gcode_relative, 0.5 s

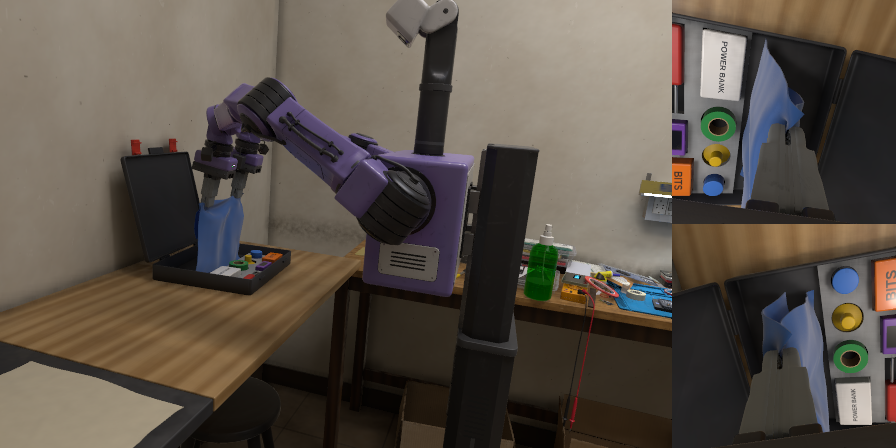R 602 -209 1005, 19 1 -98, -98 -7 -19, 2. L 591 -38 1005, 19 2 -98, 98 7 19, 2. Base. Camera -71 1024 1226, 28 -94 -21, -95 -30 7

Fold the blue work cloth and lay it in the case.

T1 G91 G1 X53.6 Y3.5 Z-54.1 A0.4 B-6.0 C0.1 S1.3
T2 G91 G1 X54.0 Y3.6 Z-53.6 A0.3 B-5.6 C-0.2 S0.1
